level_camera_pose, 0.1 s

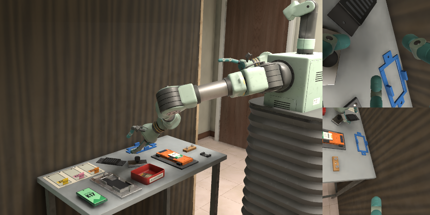R 343 258 1723, -92 33 -21, -27 -13 95, 142, tips 0 -82 147, 71 41 147, -71 41 147. L -119 561 1492, -69 64 34, -58 -77 28, 76, tips 0 46 147, 40 -23 147, -40 -23 146. Camera 648, 0 25 97, 100 -1 0
R586564681408533479473487595142t500500500i500500500m500500500 L470640623431564534442423528076t500500500i500500500m500500500

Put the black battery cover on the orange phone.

R586564681408532478473487595142 L453642621426561527442421521076
